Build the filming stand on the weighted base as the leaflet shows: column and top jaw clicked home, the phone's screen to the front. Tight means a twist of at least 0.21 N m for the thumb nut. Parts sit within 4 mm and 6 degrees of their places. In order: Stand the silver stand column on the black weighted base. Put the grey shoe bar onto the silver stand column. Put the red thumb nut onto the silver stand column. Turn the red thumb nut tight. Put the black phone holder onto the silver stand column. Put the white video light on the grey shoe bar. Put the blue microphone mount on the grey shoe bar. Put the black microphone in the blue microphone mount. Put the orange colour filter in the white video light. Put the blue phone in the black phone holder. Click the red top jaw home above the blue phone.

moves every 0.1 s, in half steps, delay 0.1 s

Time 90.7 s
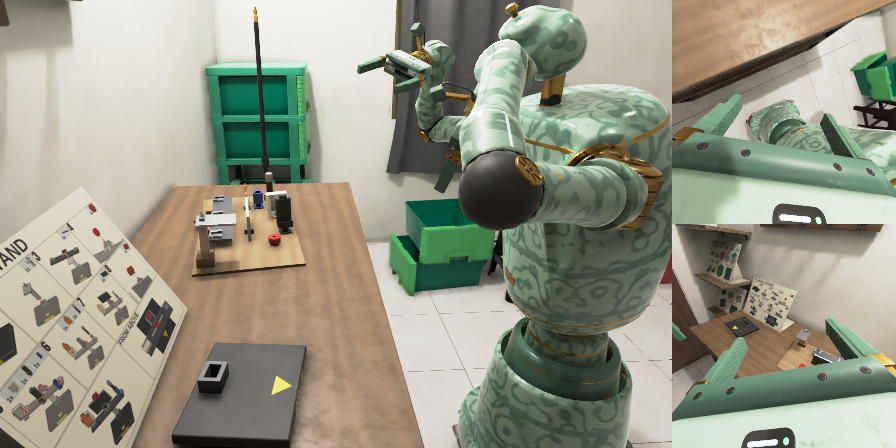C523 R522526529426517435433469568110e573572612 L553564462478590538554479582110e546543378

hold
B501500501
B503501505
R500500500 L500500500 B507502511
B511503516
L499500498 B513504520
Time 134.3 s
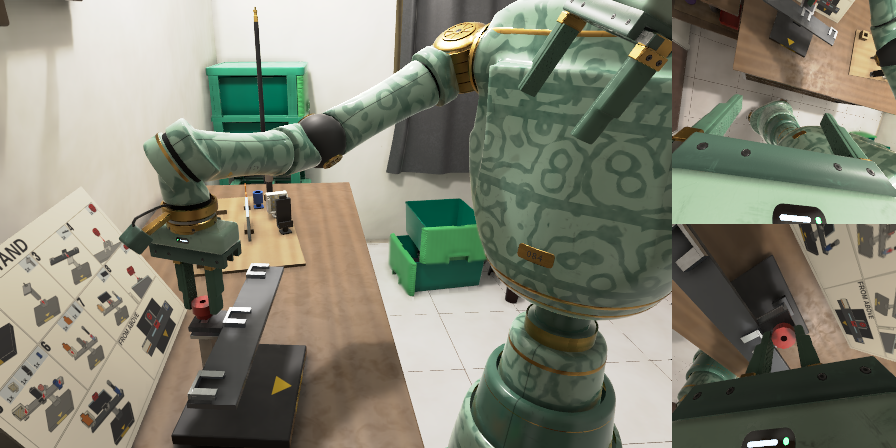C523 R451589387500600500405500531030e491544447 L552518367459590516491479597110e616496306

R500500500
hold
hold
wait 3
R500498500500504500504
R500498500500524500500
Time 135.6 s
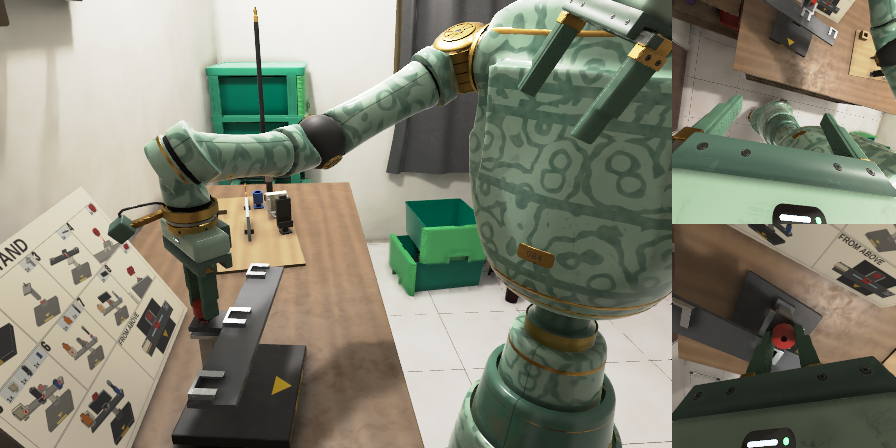C523 R451589387500600500452500588030e491544447 L552518367459590516491479597110e616496306

R500498500500610503500
R500498500500610503500
R500498500500610503500
R500498500498608501500
R500498500498608501500
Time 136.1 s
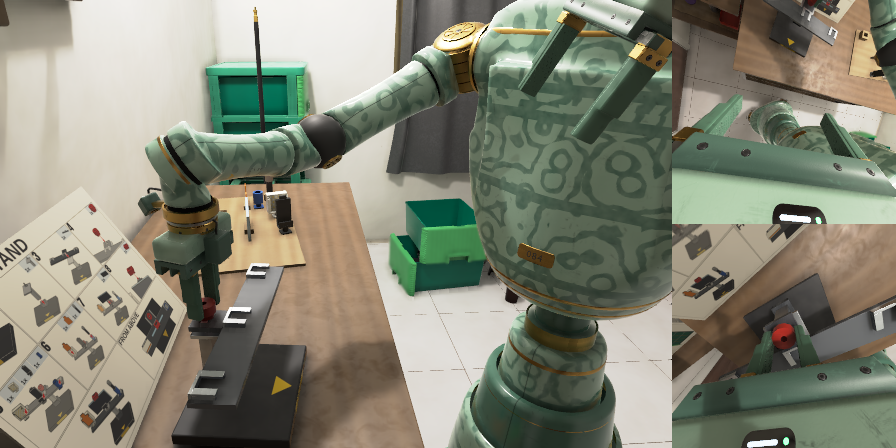C523 R451589387500600500551500586030e491544448 L552518367459590516491479597110e616496306

R500498500498610501500
R500498500500610503500
R500498500500608503500
R500498500500610503500
R500498500500610503500
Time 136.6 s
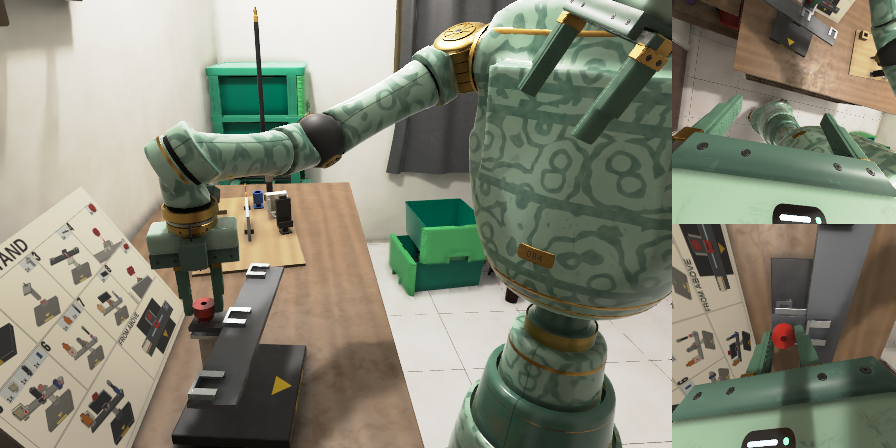C523 R451589387500600500600500500030e490544448 L552518367459590516491479597110e616496306

R500498500500610503500
R500498500500610503500
R501498502500608503500
R501498502500610503500
R501498502500610503500
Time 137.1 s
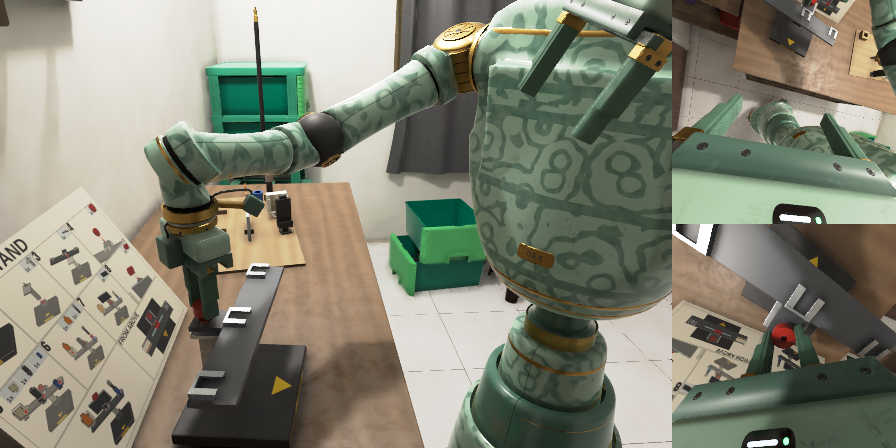C523 R451589387500600500550500414030e490543448 L552518367459590516491479597110e616496306

R500498500500608503500
R502498499500610503500
R502498499498610501500
R502498499498608501500
R500498500498606501500
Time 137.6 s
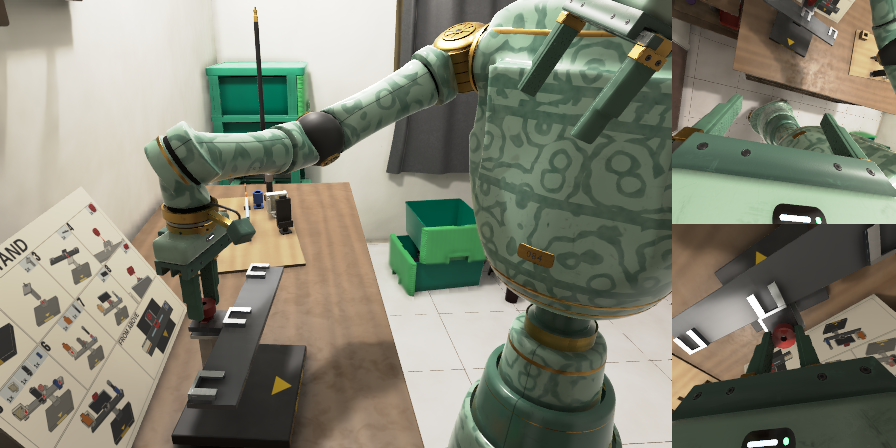C523 R451589387500600500451500413030e490543448 L552518367459590516491479597110e616496306

R500498500498586501500
R500498500500562503500
R502498499500534503500
hold
hold
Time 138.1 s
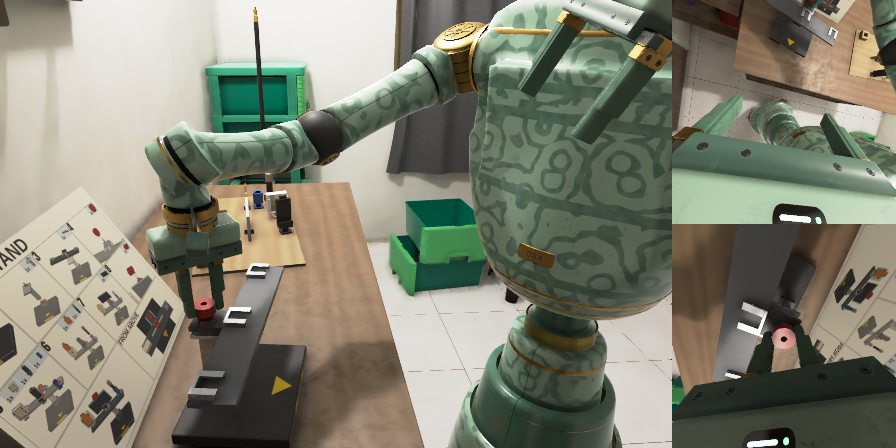C523 R451589387499600500416499446029e490543448 L552518367459590516491479597110e616496306

hold
R500500500499478498515
R500500500500452497500
R500500500502424499500
R501498502502404499500
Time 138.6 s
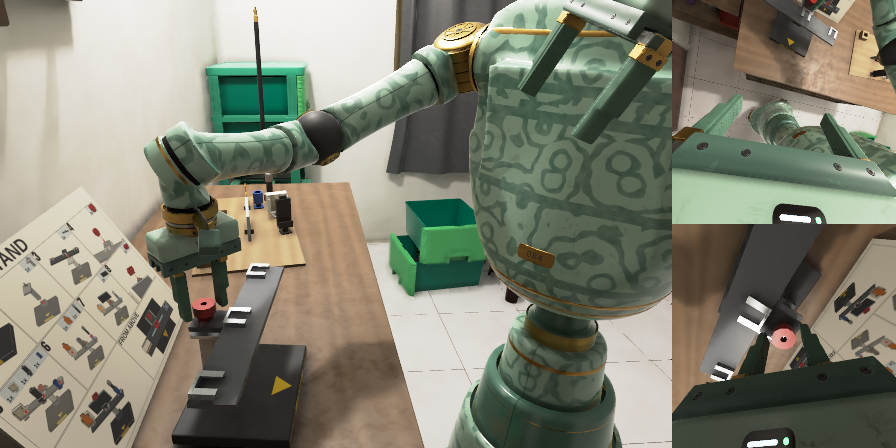C523 R451589386500600500439500421044e490543448 L552518367459590516491479597110e616496306

R501498502500396497500
R501498502500394497500
R500500500499394498500
R500500500500394500500
R501500502502394499500
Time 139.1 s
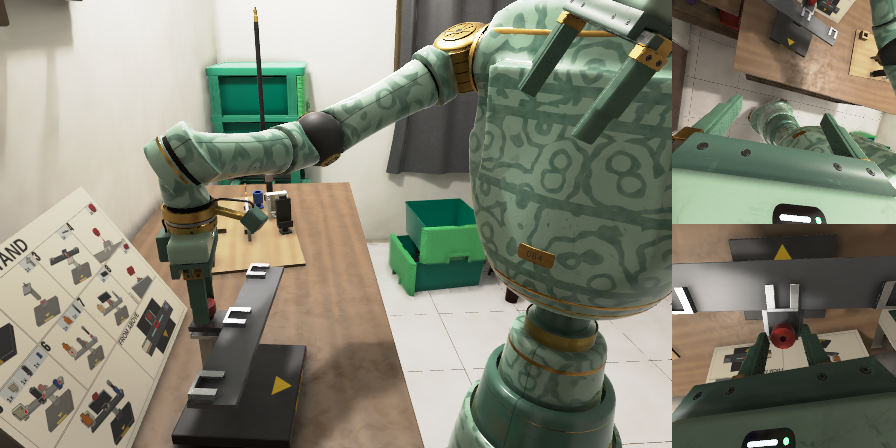C523 R451589387500600500542500409044e490543448 L552518367459590516491479597110e616496306

R501498502502394499500
R500498500500394497500
R501500502500396497500
R501500502500392497500
R501500502500394500500
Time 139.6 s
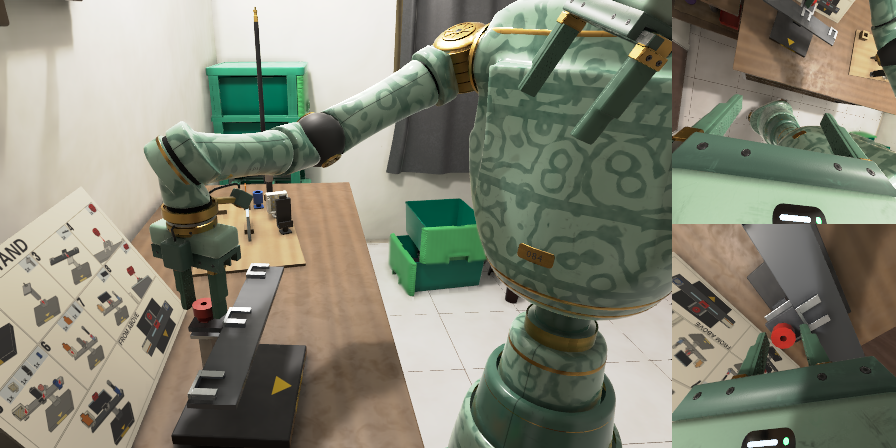C523 R451589387500600500599500488044e490544448 L552518367459590516491479597110e616496306

R500498500500394500500
R500498500502394499500
R500498500500394497500
R501500502500394497500
R501500502500394500500
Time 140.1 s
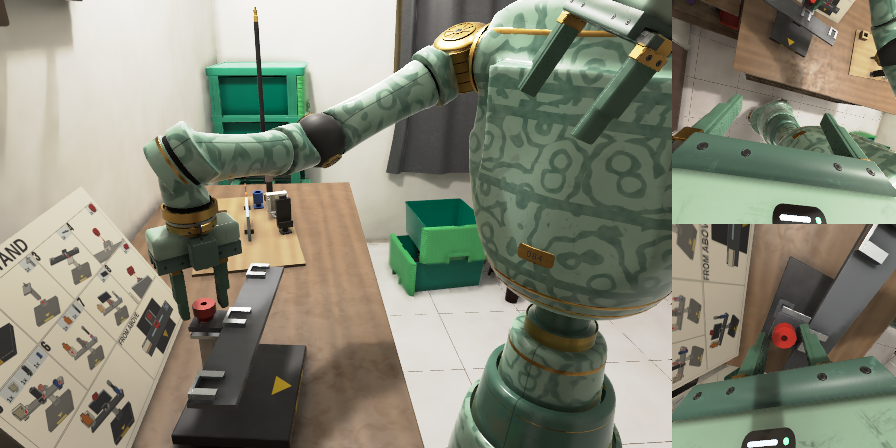C523 R451589387500600500571500571044e491544447 L552518367459590516491479597110e616496306

R500498500500394500500
R500498500500394497500
R500498500500394497500
R501500502499394498500
R501500502500394500500
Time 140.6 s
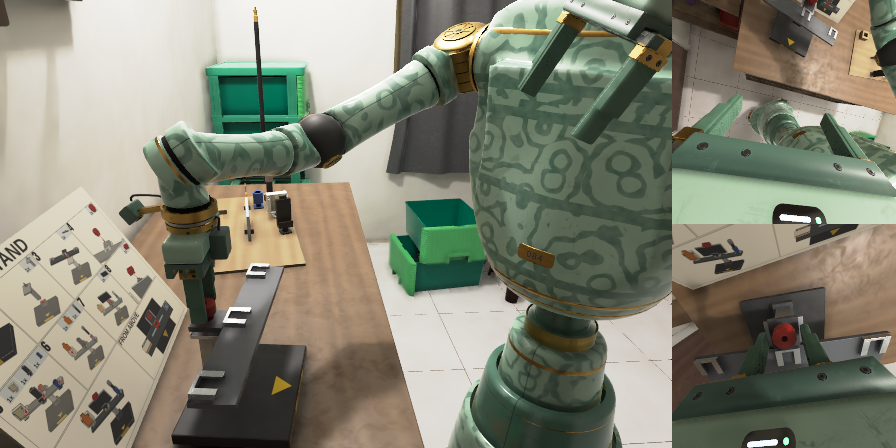C523 R451589387500600500478500598044e491544447 L552518367459590516491479597110e616496306

R500500500502396499500
R500498500500398497500
R500498500499416498500
R501500502500444500482
R501500502500490500500
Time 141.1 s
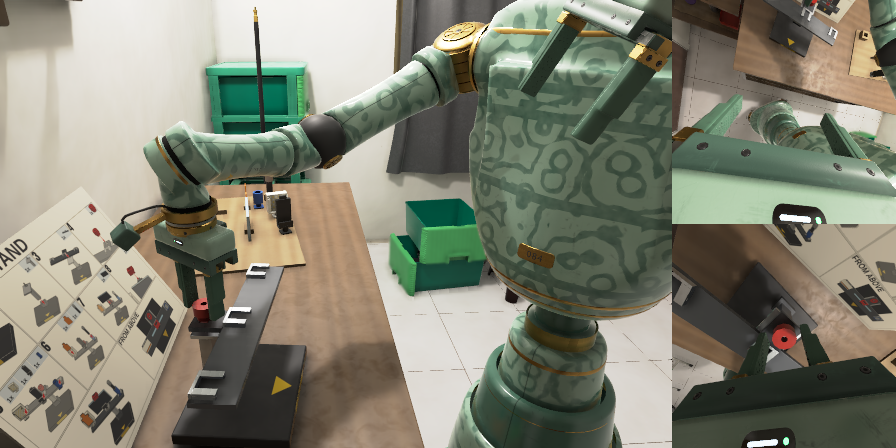C523 R451589387500600500414500551035e491544447 L552518367459590516491479597110e616496306

R500498500500536500500
R500498500498572501500
R500498500500596503500
R500498500500606503493
R500498500500606503500
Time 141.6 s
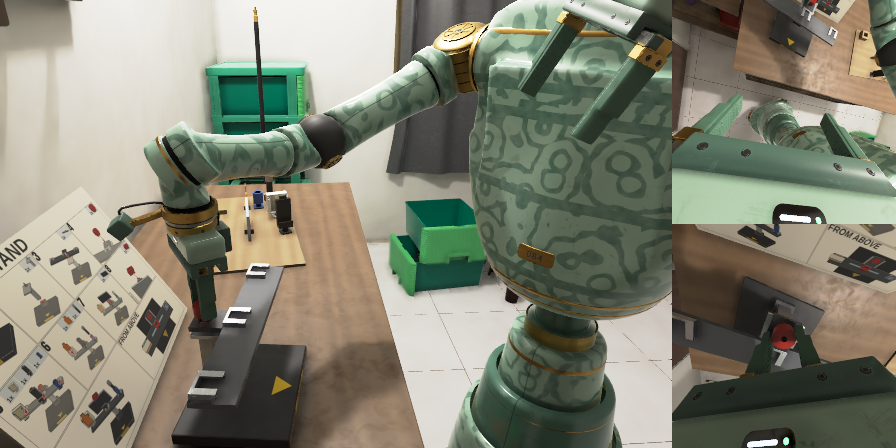C523 R451589387500600500464500593031e491544447 L552518367459590516491479597110e616496306

R500498500500606503500
R500498500500606503500
R500498500501606502500
R502498499500606503500
R502498499500606503500
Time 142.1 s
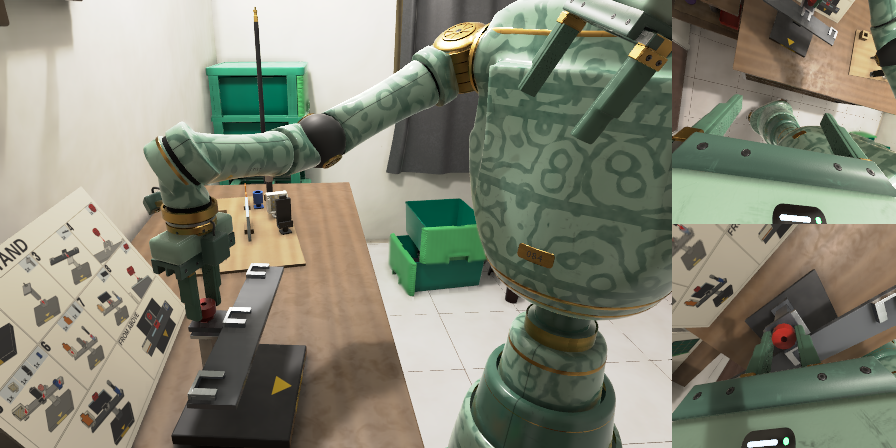C523 R451589387500600500559500581031e491544448 L552518367459590516491479597110e616496306

R502498499500606503500
R502498499500606503500
R500498500498608501500
R500498500498606501500
R500498500500606503500
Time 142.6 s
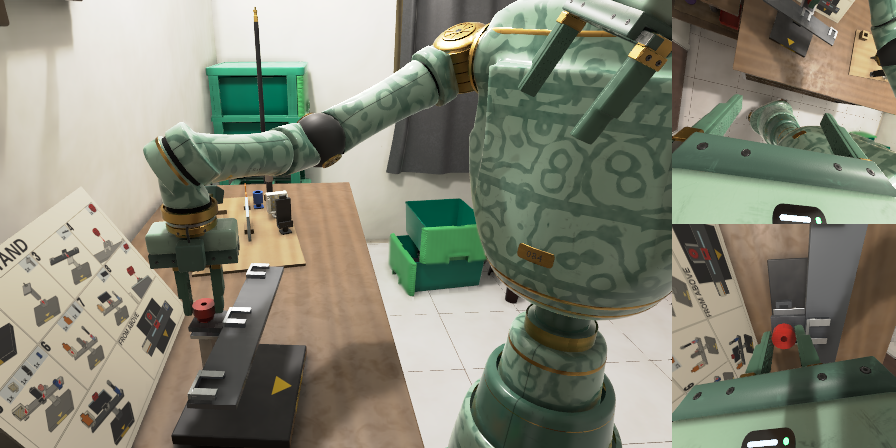C523 R451589387501600500600499492031e490543447 L552518367459590516491479597110e616496306

R500498500500604503500
R500500500500606503500
R500500500501608504500
R500500500501606504500
R500500500501604504500
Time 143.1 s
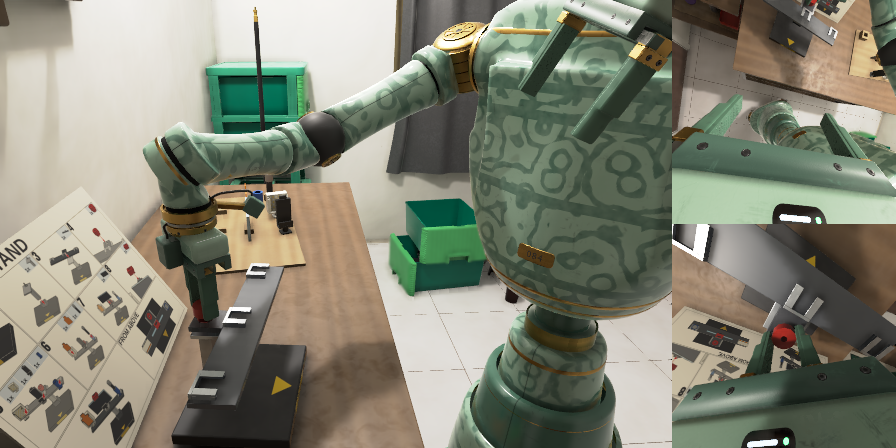C523 R451589387501600500547499412031e490543448 L552518367459590516491479597110e616496306

R500500500500606503500
R500500500500606503500
R500500500500606503500
R500500500500604503500
R500500500500602503500
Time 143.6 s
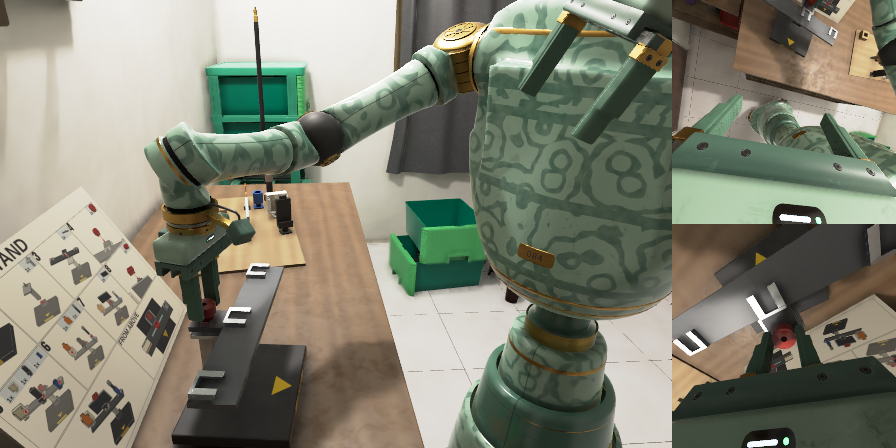C523 R451589387500600500452500412031e490543448 L552518367459590516491479597110e616496306

R500498500500584503500
R500498500500560503500
R500498500500534500500
hold
hold
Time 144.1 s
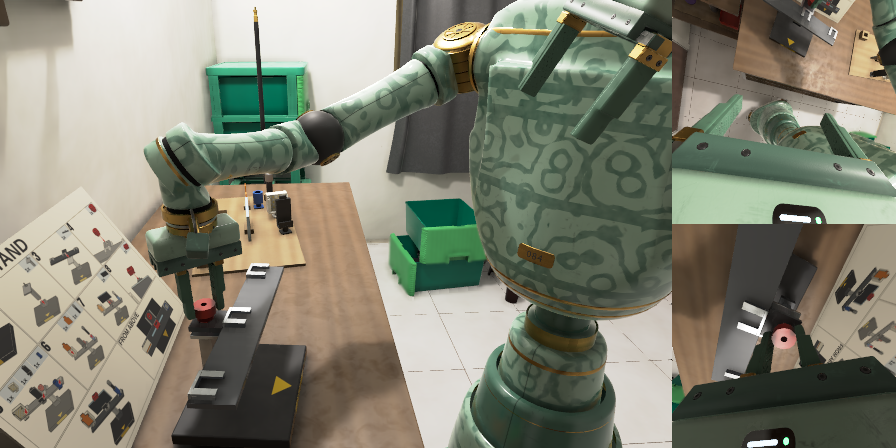C523 R451589387500600500416500445031e490543448 L552518367459590516491479597110e616496306

R500498500500476500513
R500498500500450500500
R500498500499426498500
R503500500500404497500
R501500502502396499500
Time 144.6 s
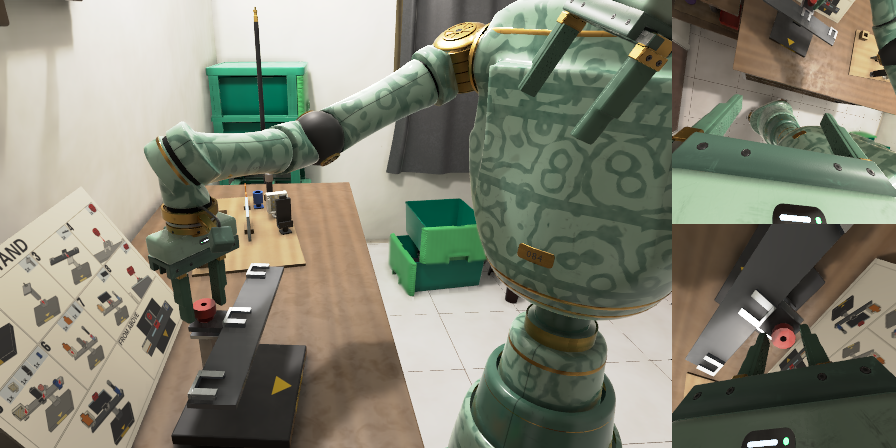C523 R451589387500600500465500406044e490543448 L552518367459590516491479597110e616496306

R501498502502394499500
R500498500500394497500
R500500500500394497500
R501500502499394498500
R501498502499394498500
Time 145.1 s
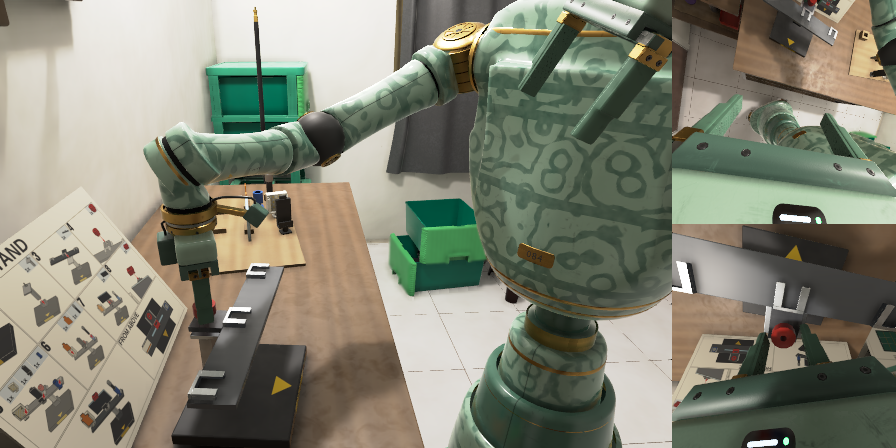C523 R451589387500600500553500415044e490543448 L552518367459590516491479597110e616496306

R501498502502396499500
R500500500502394499500
R500500500502394499500
R500498500502394499500
R501498502500392497500
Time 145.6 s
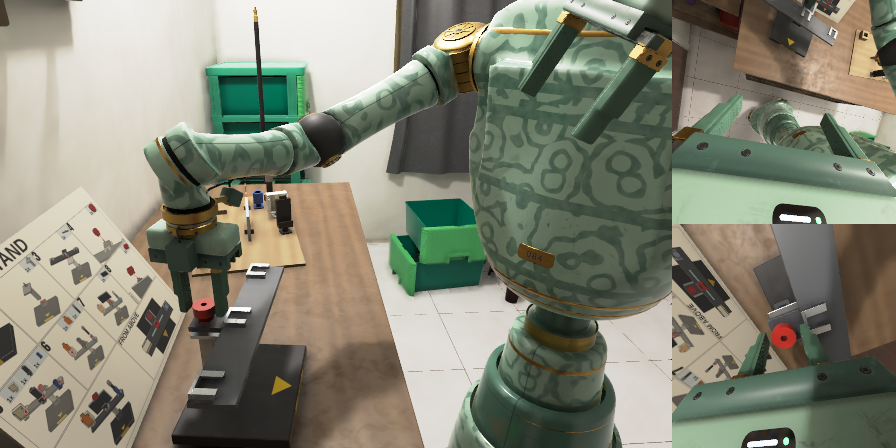C523 R451589387500600500600500499044e490543447 L552518367459590516491479597110e616496306

R501500502499394498500
R501500502499396498500
R500498500502396499500
R502498499502394499500
R502500499499394498500
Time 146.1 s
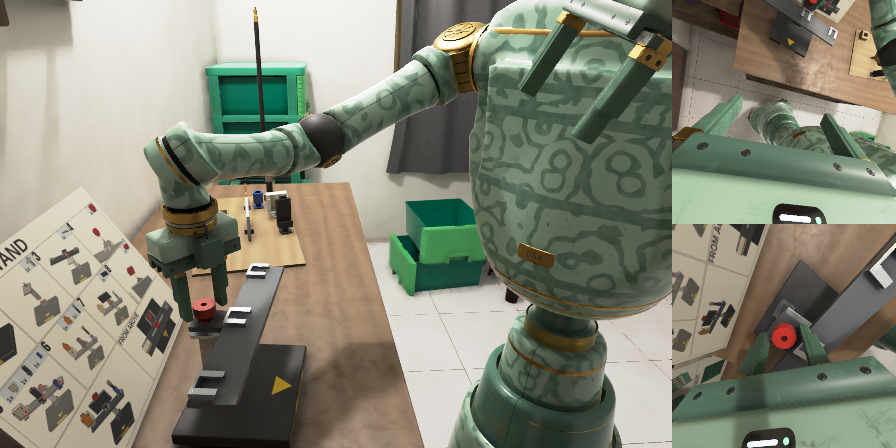C523 R451589387500600500555500584044e491544447 L552518367459590516491479597110e616496306

R501500502499392498500
R500498503502392499500
R500498500502394499500
R500500500499394498500
R501500502499394498500
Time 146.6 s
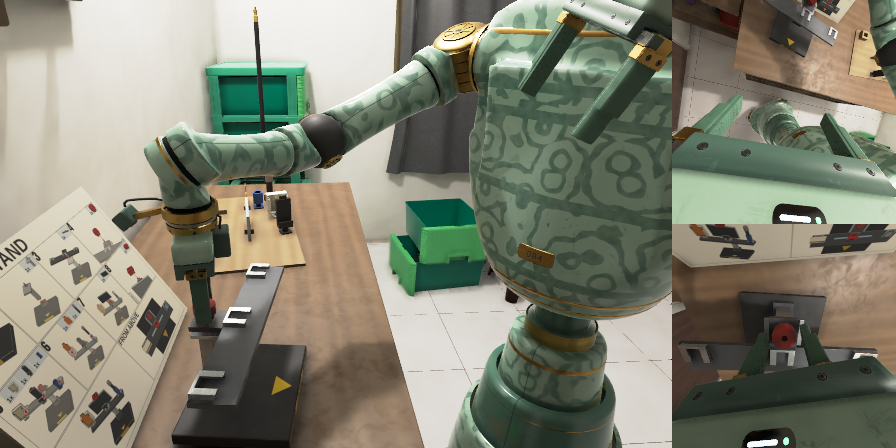C523 R451589387500600500458500591044e491544447 L552518367459590516491479597110e616496306

R501498502502398499500
R500498500502418499500
R500498500499444498482
R500500500500490500500
R501500502500536500500
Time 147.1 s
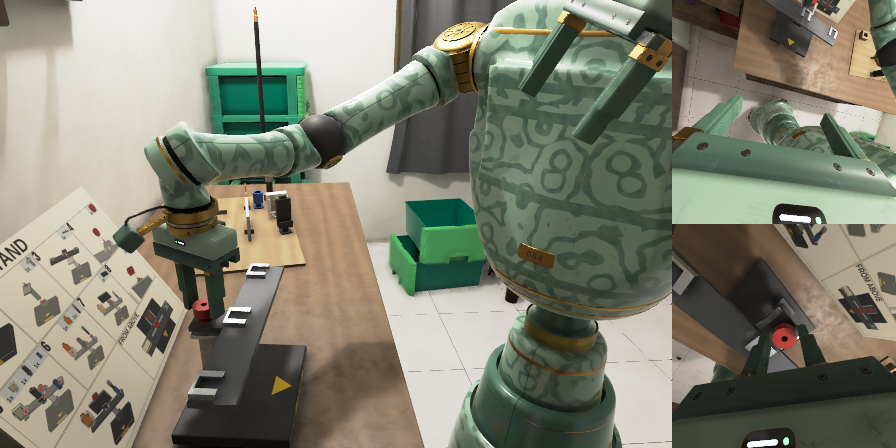C523 R451589387500600500414500551029e491544447 L552518367459590516491479597110e616496306

R501500502498572501500
R501500502500596503500
R501500502501606502496
R503500500501608502500
R503500500500606503500
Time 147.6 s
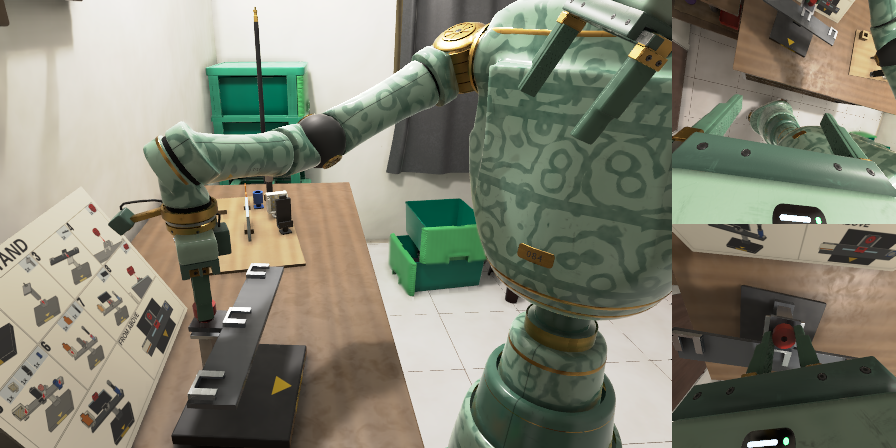C523 R451589387500600500482500598029e491544447 L552518367459590516491479597110e616496306

R503500500500606503500
R503500500501606502500
R502500499500608500500
R502500499500606503500
R502500499500606503500
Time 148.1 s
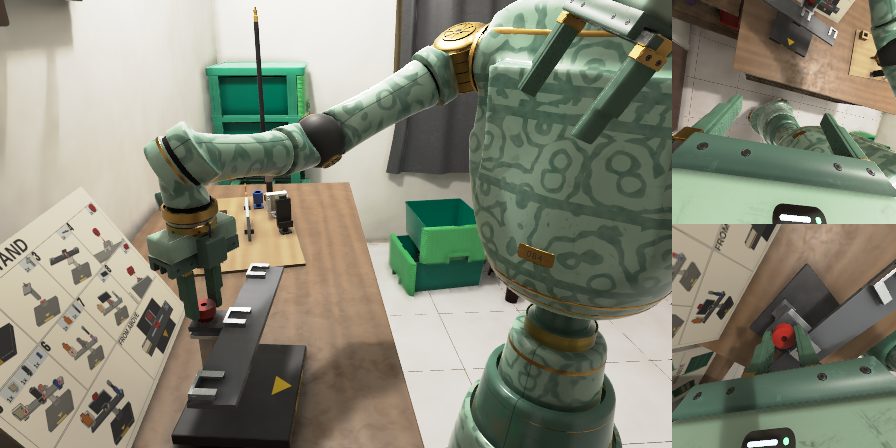C523 R451589387500600500580500559029e491544447 L552518367459590516491479597110e616496306

R502500499498606501500
R502500499498606501500
R502500499500608503500
R502500499500608503500
R502500499500606503500
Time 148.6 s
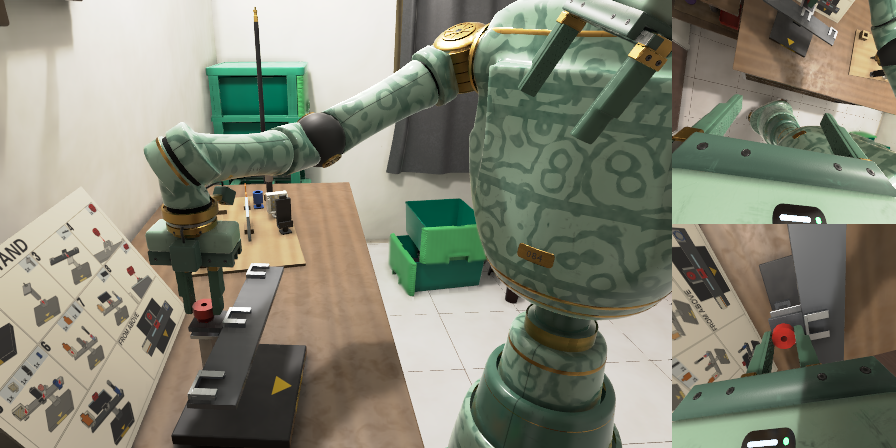C523 R451589387500600501596500474029e490543447 L552518367459590516491479597110e616496306

R500500500498606504500
R500500500498606504500
R500500500500608503500
R500500500500606503500
R500500500500606503500
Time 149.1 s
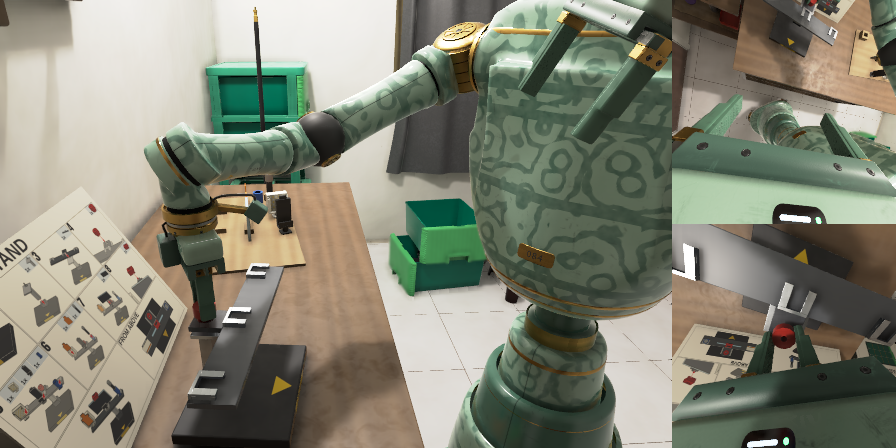C523 R452589387500600500529500404029e490543448 L552518367459590516491479597110e616496306

R500500500500606503500
R500500500500606503500
R500500500500606503500
R500500500500602503500
R500500500500584503500
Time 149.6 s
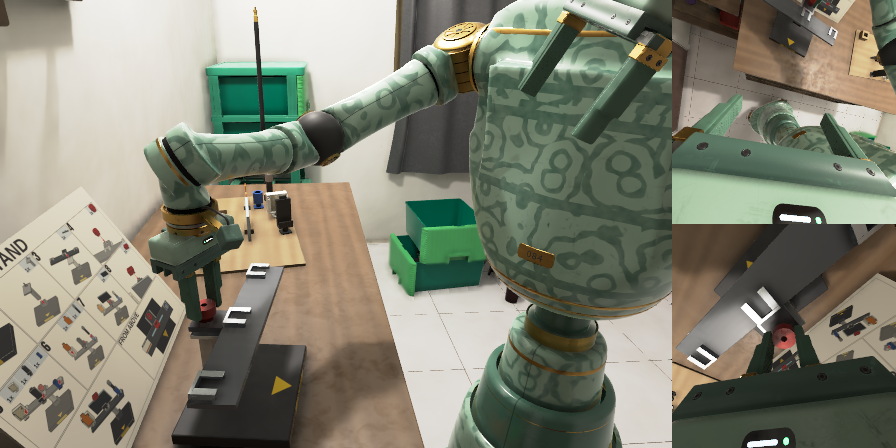C523 R451589387500600500429500429029e490543448 L552518367459590516491479597110e616496306

R500500500500560503500
R500500500498532501500
hold
R500500500500502500500
hold
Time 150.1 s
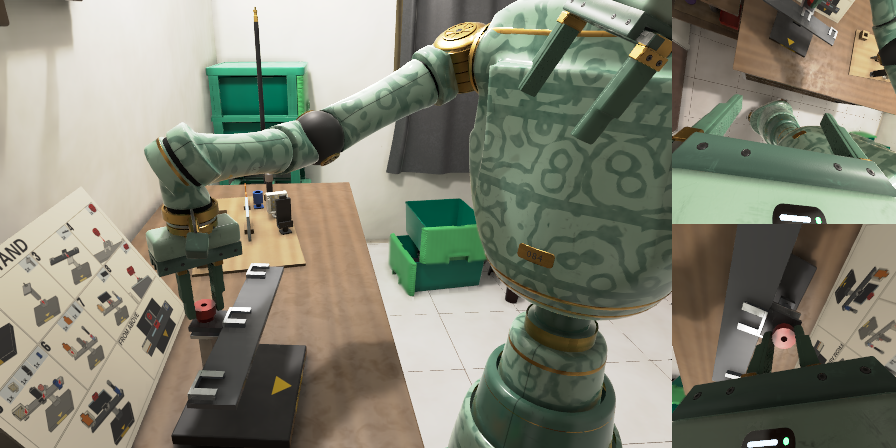C523 R451589387500600500416500446029e490543448 L552518367459590516491479597110e616496306

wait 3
R500498500500478500515
R500498500500450500500
R500498500500424500500
R501498502500406497500
R501498502500398497500
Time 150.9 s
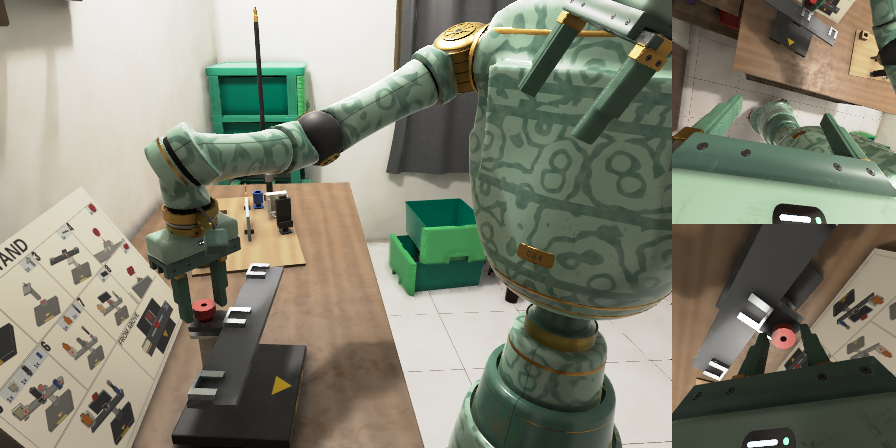C523 R451589387500600500447500415044e490543448 L552518367459590516491479597110e616496306

R500498500502394499500
R500500500502392499500
R501500502500394497500
R501500502500394497500
R501498502499394498500
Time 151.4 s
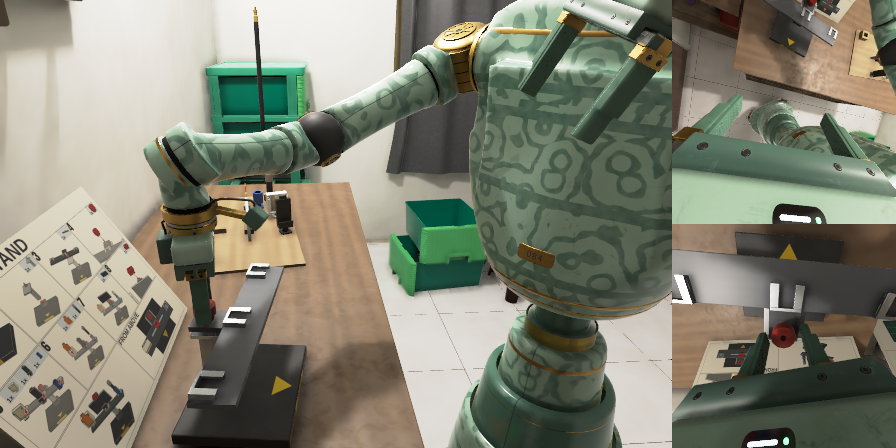C523 R451589387500600500552500415044e490543448 L552518367459590516491479597110e616496306

R500498500500394500500
R500500500502394499500
R503500500502394499500
R501498502500394497500
R500498503500394497500
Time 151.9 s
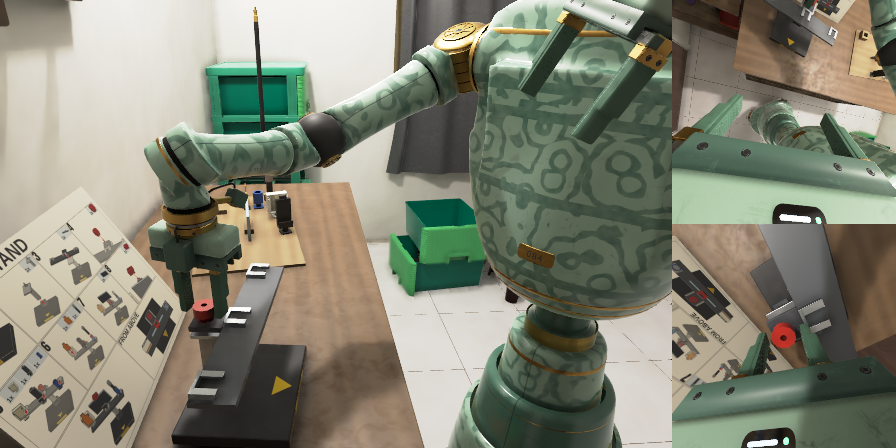C523 R451589387500600500600500498044e490544448 L552518367459590516491479597110e616496306

R500500500500394497500
R502500499500396500500
R502498499500394500500
R501498502500394497500
R501500502500392497500
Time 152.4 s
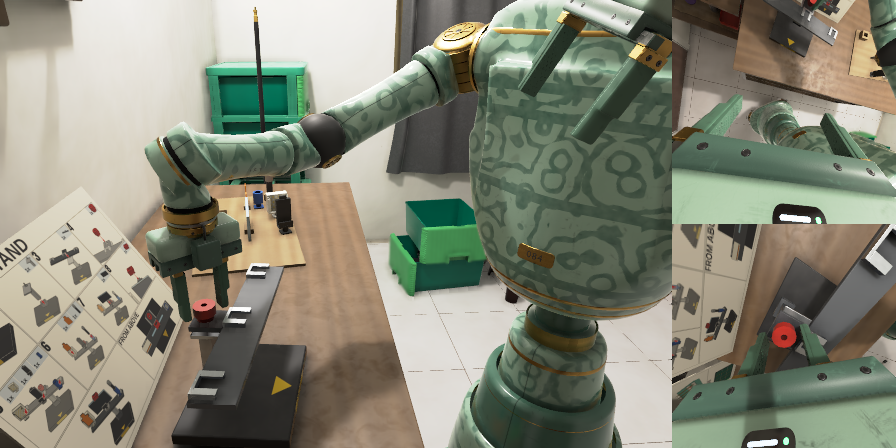C523 R452589387500600500563500578044e491544447 L552518367459590516491479597110e616496306

R500500500499394498500
R500498500500394500500
R500498500500394500500
R501500502500394497500
R501500502500394497500
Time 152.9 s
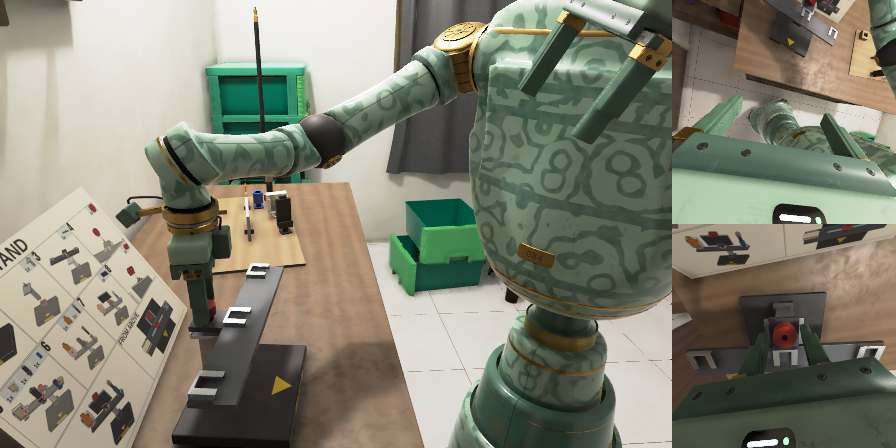C523 R451589387500600500468500595044e491544447 L552518367459590516491479597110e616496306

R500498500499398498500
R500498500500416500500
R501500502500442500482
R501500502500490500500
R500500500500536500500
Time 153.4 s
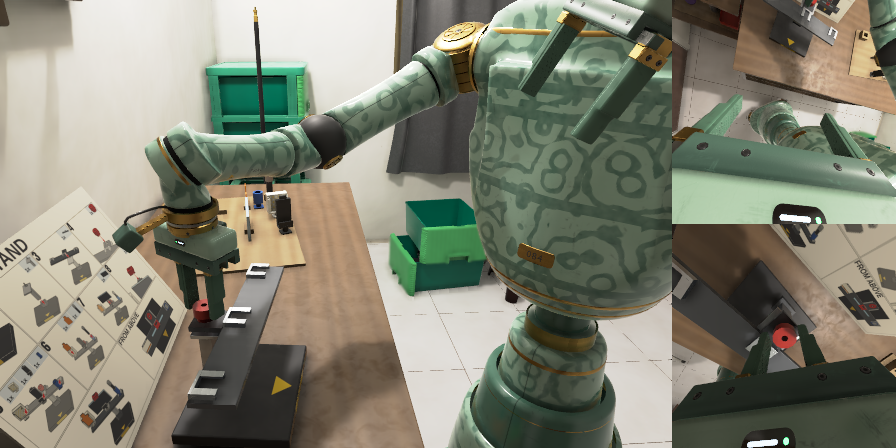C523 R451589387500600500413500549031e491544447 L552518367459590516491479597110e616496306

R500500500500574500500
R500500500500598503493
R500500500500604503500
R501500502500604503500
R501500502500606503500
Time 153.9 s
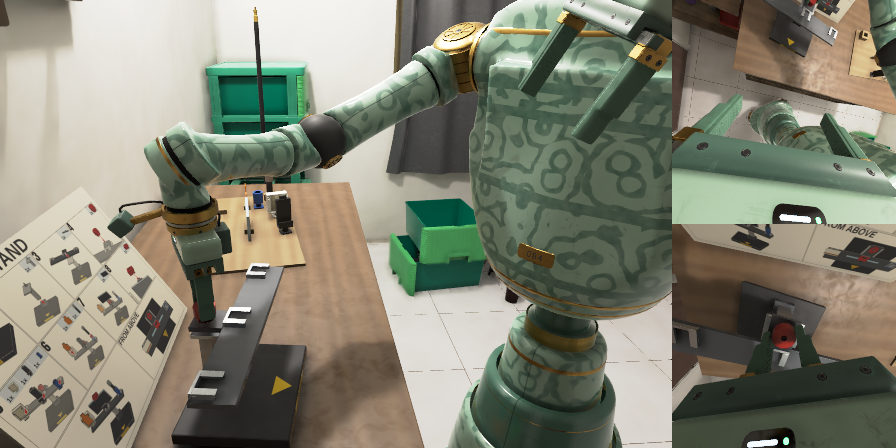C523 R451589387500600500474500596031e491544447 L552518367459590516491479597110e616496306

R502500499501606502500
R502500499501606502500
R502500499500606503500
R502500499500606503500
R502500499498608501500
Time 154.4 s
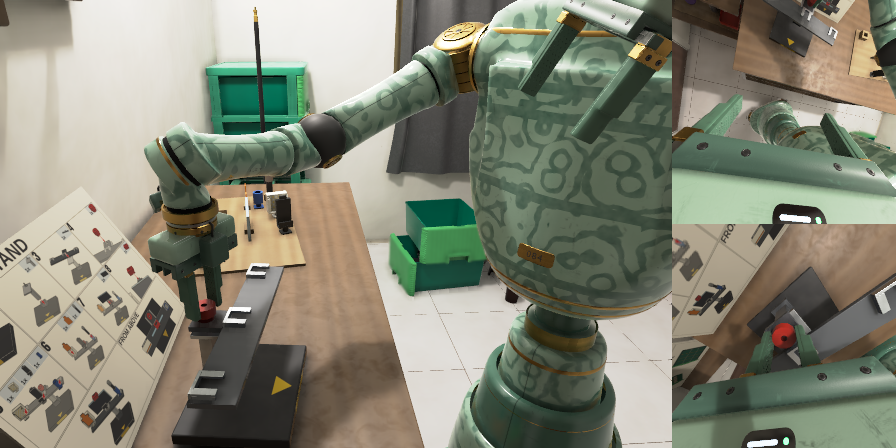C523 R451589387500600500567500574031e491544447 L552518367459590516491479597110e616496306

R502500499498606501500
R502500499498606501500
R500500500500608503500
R500500500500606503500
R500500500498606504500
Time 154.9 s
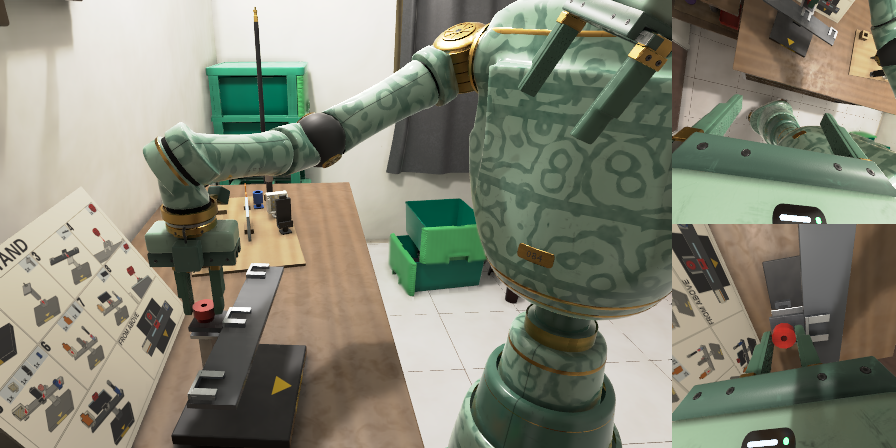C523 R451589387501600500596499473031e490543447 L552518367459590516491479597110e616496306

R500500500498606504500
R500500500500608503500
R500500500501608502500
R500500500501606502500
R502500499500602503500
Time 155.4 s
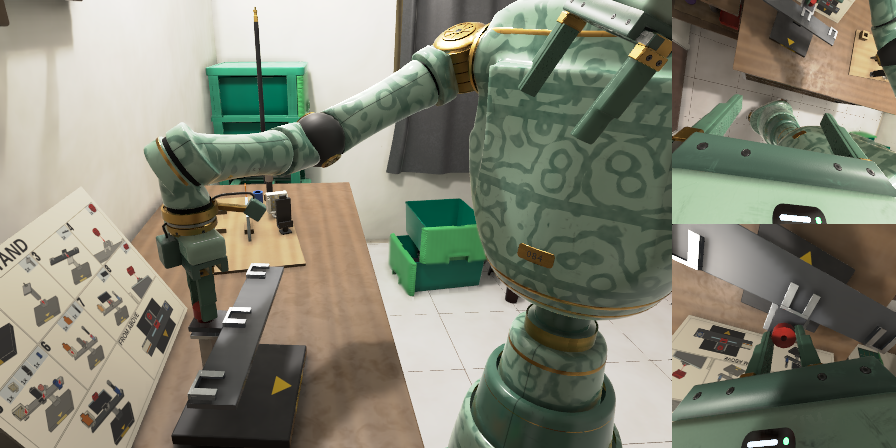C523 R451590387501600500538499407029e490543447 L552518367459590516491479597110e616496306

R503498500500578503500
R500498500500480500500
hold
hold
hold
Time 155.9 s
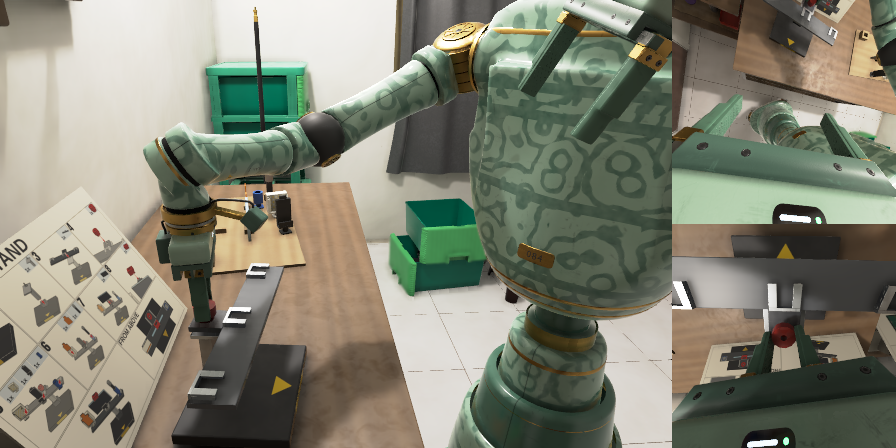C523 R451590387500600500520499402030e490543448 L552518367459590516491479597110e616496306

hold
R501498502500500500518
hold
hold
hold
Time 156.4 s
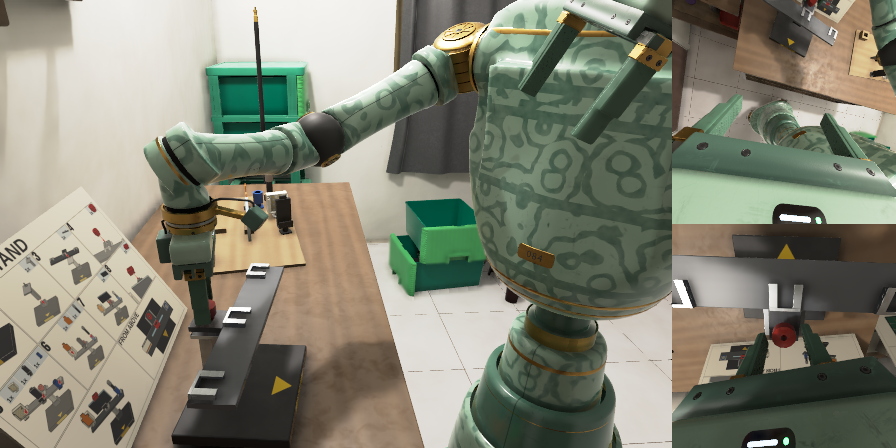C523 R451589387500600500520499402047e490543448 L552518367459590516491479597110e616496306

R500500500
hold
hold
R501494502
R500470500
R500444503
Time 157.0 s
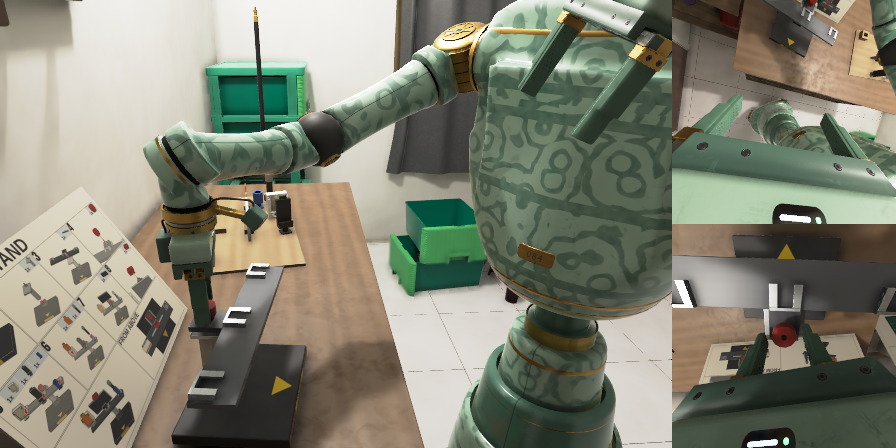C523 R451585387500600499520499402047e490542448 L552518367459590516491479597110e616496306

R499424521498494501500
R497418547497484503500
R493438583495474504500
R497468613493466503512
R503488627487460503500
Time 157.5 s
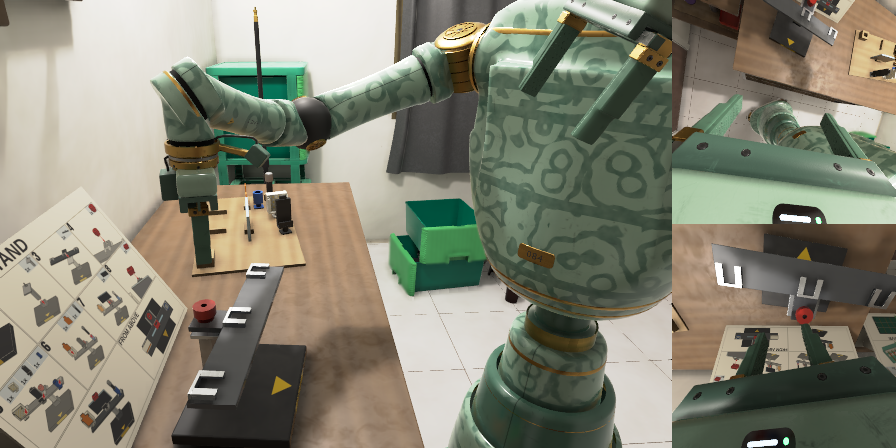C523 R450571403497600495537496407050e484540467 L552518367459590516491479597110e616496306

R505496630485456504500e517530644
R510504629486454509500e533532638
R513508626487450513500e548530639
R513514626492450519500e560524631
R511516625499452524500e572518620
